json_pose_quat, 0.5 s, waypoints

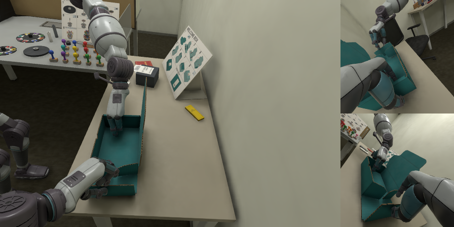R 750 -369 832, 38 28 -88, 47 77 44, 20, tips 22 30 153, 23 85 154, 9 54 90. L 717 -86 772, 2 -3 -100, -9 100 -3, 31, tips 22 -23 154, 21 -95 155, 9 -54 93. Base. Camera 871 -649 1384, 9 74 -67, 99 -2 11
{"right": {"position": [0.750, -0.369, 0.832], "rotation": [0.146, 0.282, 0.928, 0.194], "gripper": 0.020, "thumb": [0.022, 0.030, 0.153], "index": [0.023, 0.085, 0.154], "middle": [0.009, 0.054, 0.090]}, "left": {"position": [0.717, -0.086, 0.772], "rotation": [0.007, -0.043, 0.999, -0.016], "gripper": 0.031, "thumb": [0.022, -0.023, 0.154], "index": [0.021, -0.095, 0.155], "middle": [0.009, -0.054, 0.093]}, "base": [0.000, 0.000, 0.000]}

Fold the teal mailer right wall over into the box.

{"right": {"position": [0.750, -0.370, 0.822], "rotation": [0.100, 0.107, 0.972, 0.185], "gripper": 0.019, "thumb": [0.021, 0.030, 0.153], "index": [0.022, 0.085, 0.154], "middle": [0.009, 0.054, 0.093]}, "left": {"position": [0.716, -0.084, 0.752], "rotation": [0.003, -0.046, 0.999, 0.000], "gripper": 0.038, "index": [0.019, -0.110, 0.155], "middle": [0.008, -0.052, 0.093]}}
